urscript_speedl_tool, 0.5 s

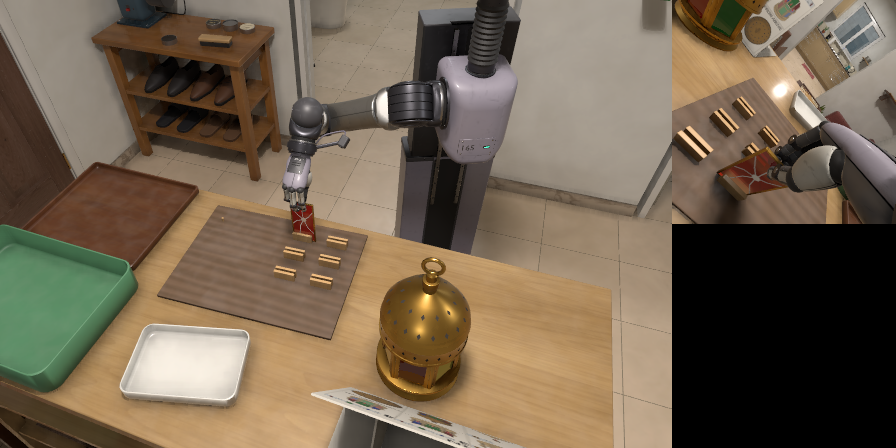R -96 773 831, -1 100 -3, -30 -3 -95, 0, tips 12 35 104, 19 45 105, 5 45 106, -8 34 53. Base. Camera 893, -2 71 71, 100 3 0

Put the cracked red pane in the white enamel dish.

speedl(in_tool([-0.001, 0.001, -0.027, 0.00, 0.00, 0.00]), a=5)
rq_move(255)
set_thumb([0.000, 0.000, 0.000])
set_index([0.000, 0.000, 0.000])
set_middle([-0.001, -0.001, -0.002])
set_ring([0.000, 0.001, -0.009])
set_base([0.000, 0.000, 0.000])
